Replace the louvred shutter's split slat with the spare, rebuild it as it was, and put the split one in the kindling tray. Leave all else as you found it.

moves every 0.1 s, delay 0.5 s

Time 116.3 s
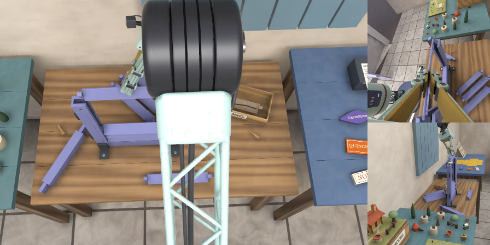C569 R460742368454579460497544590005e504602311

R500505500500500499500
R498506500
R497504500500500500500
R498504499501500502500
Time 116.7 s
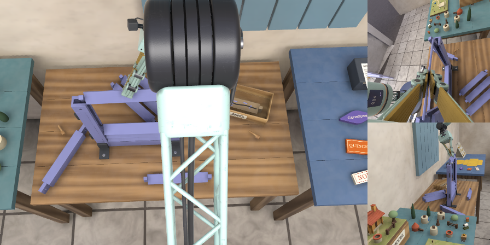C569 R460744368454578458496545589005e504603312

R500505498500501503500
R502505498497501502500
R502505500493500501500
R501506503488499500500
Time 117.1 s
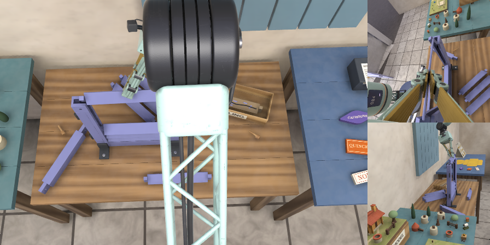C569 R459746368454578458497546589005e503604313

R500509505483500499500
R500514506481500500500
R500516506483500500500
R500511503489500501500
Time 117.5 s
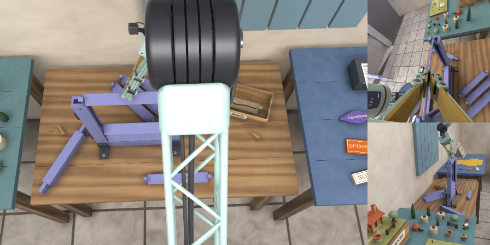C569 R459748367452576456496548587005e504606316

hold
hold
hold
R500511501
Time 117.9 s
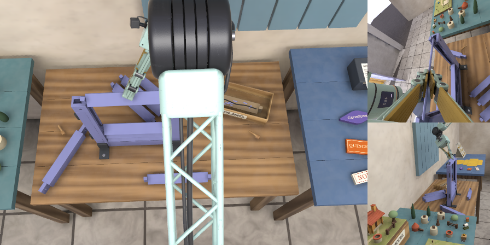C569 R459752369454566441497565576005e503623330

R500522501499500500500
R500537501
R500545500
R500550500
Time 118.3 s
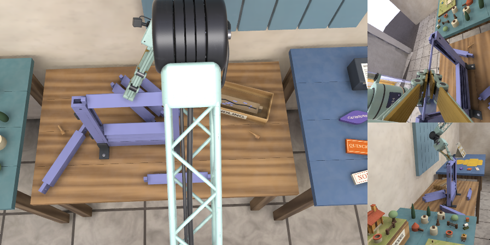C569 R459754370453562437496570571005e503626332

R500550500
R500550500502501499500
R500549500
R500548500
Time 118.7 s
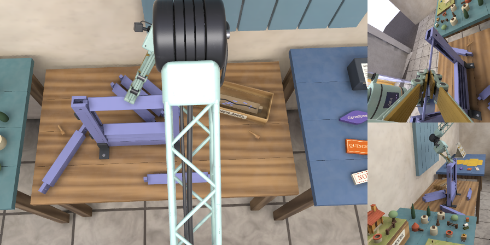C569 R459764370453561436496571570005e503635338

R500546500
R500538499
R500529500
R500518500
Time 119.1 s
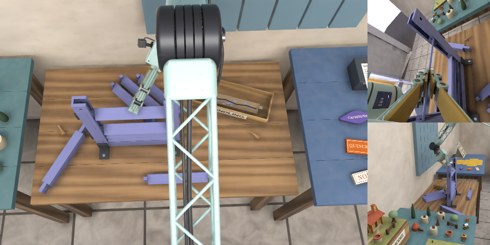C569 R459785370453560435496572570005e503649346

R500512500
hold
hold
R500500500
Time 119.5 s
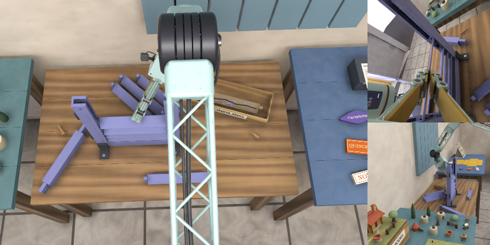C569 R459802370453560436496571570005e503660351

hold
R500500500500500500510
hold
hold
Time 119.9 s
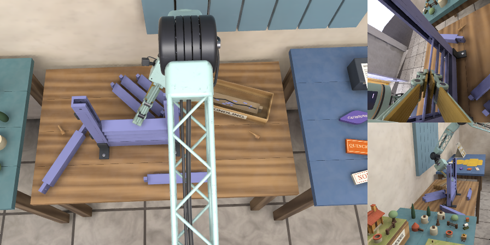C569 R459807370453561437497571571005e503661351

hold
hold
hold
R507495506
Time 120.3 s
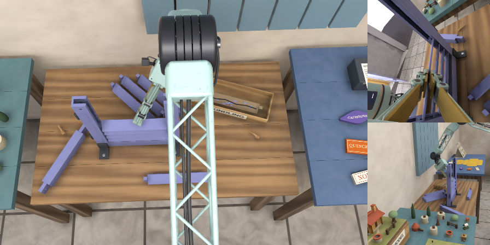C569 R459807370453561437497570571012e503661351

R516490511
R522483516
R521479515501500500500
R513472511505500500500
R503465504509500500521
R495456499512499500500
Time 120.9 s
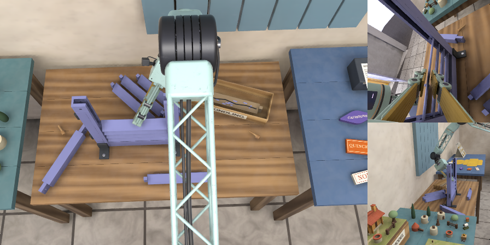C569 R461805371453562437497570571016e504661351

R492451497513499500500
R494450493513499500500
R498452487513500500500
R501453481512500500500
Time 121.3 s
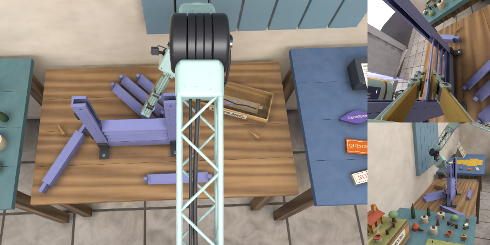C569 R468796377452564440497567574016e509651347

R506455471510500501500
R511460462508499500500
R517467453506499500500
R521475446505499500500
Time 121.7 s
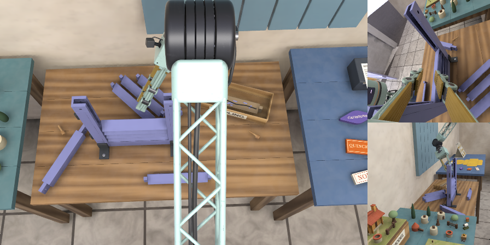C569 R465777374452574452496552585037e507624331

R526492445503499500500
R530510447502498500500
R529532460501498500500
R527548474
